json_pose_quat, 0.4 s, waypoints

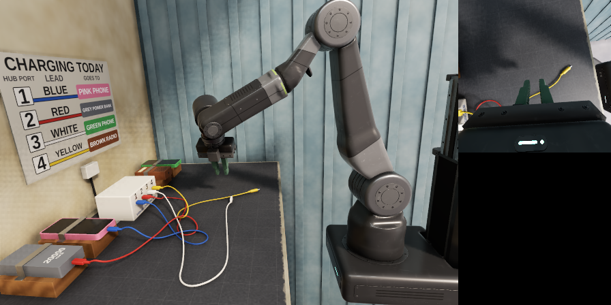R 504 -89 88, -3 -42 -91, -100 8 0, 19. Base. Camera 329 733 371, 17 -95 -26, -99 -16 -7
{"arm": {"position": [0.504, -0.089, 0.088], "rotation": [0.156, 0.662, -0.718, 0.145], "gripper": 0.019}, "base": [0.000, 0.000, 0.000]}

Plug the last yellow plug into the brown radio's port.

{"arm": {"position": [0.452, -0.103, 0.084], "rotation": [0.183, 0.488, -0.847, 0.104]}}
